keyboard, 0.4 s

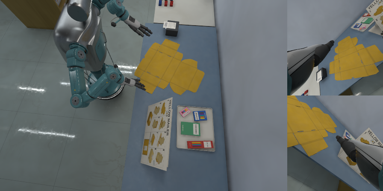R -124 991 445, -5 100 1, 99 5 -16, 29, tips 56 104 74, 27 143 97, 4 153 102. L -79 787 737, 0 100 0, -99 0 13, 28, tips 55 -104 75, 26 -141 100, 4 -153 102. Base. Camera 1920, -3 93 35, 100 3 0

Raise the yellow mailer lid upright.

R> d60 f2 w41 e1 j2
